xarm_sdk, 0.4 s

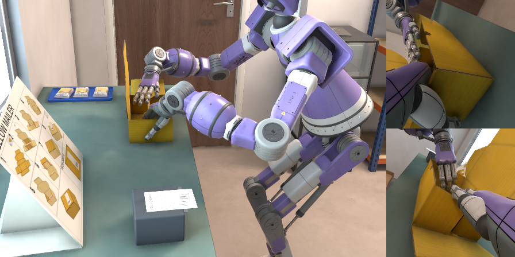R 541 -114 836, 3 35 -94, 33 88 34, 28, tips 53 105 74, 26 143 97, 4 153 102, -18 145 97. L 565 128 848, 55 0 -84, 2 100 1, 35, tips 15 -31 124, 21 -84 125, 4 -79 125, -13 -74 122. Base. Camera 613 1393 1480, -14 -89 -44, -99 14 2
right.set_servo_cartesian([540.8, -114.2, 836.4, 159.9, -5.3, 161.0])
right.set_gripper_position(251)
right.move_thumb(52.8, 104.9, 74.4)
right.move_index(26.4, 143.4, 97.0)
right.move_middle(4.4, 153.1, 102.1)
right.move_ring(-17.9, 145.2, 97.2)
left.set_servo_cartesian([565.2, 128.1, 847.8, 179.2, 33.1, 178.3])
left.set_gripper_position(311)
left.move_thumb(14.9, -31.1, 124.4)
left.move_index(21.1, -83.6, 125.5)
left.move_middle(3.9, -78.7, 125.4)
left.move_ring(-12.5, -73.6, 121.7)
base.move(0.0, 0.0, 0.0)

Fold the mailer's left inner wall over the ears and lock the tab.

right.set_servo_cartesian([540.4, -115.7, 821.8, 162.2, -6.6, 160.6])
right.set_gripper_position(263)
right.move_thumb(50.6, 103.9, 77.1)
right.move_index(26.6, 142.7, 97.4)
right.move_middle(4.3, 153.2, 102.0)
right.move_ring(-18.9, 140.2, 102.2)
left.set_servo_cartesian([566.7, 128.2, 846.9, 178.2, 33.3, 178.5])
left.set_gripper_position(72)
left.move_thumb(18.8, -61.0, 111.5)
left.move_index(21.0, -64.2, 123.0)
left.move_middle(3.9, -66.8, 123.1)
left.move_ring(-12.6, -70.7, 120.7)
